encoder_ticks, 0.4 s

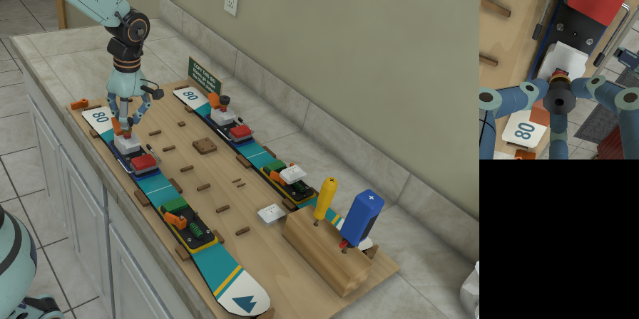R joints -12 3 121 0 49 -163, 356 81 119, -1 3 -100, -100 10 1, 24, tips 0 -19 146, 17 10 146, -19 10 146. Torso joints 279. Base. Camera -25 -763 750, 53 58 -62, 80 -59 13
1915,2083,3425,2049,2601,195,24,0,-19,146,17,10,146,-19,10,146,279,0,0,2048

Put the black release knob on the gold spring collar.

1915,2087,3431,2049,2588,195,9,0,-4,139,-2,-1,135,2,-1,135,279,0,0,2048
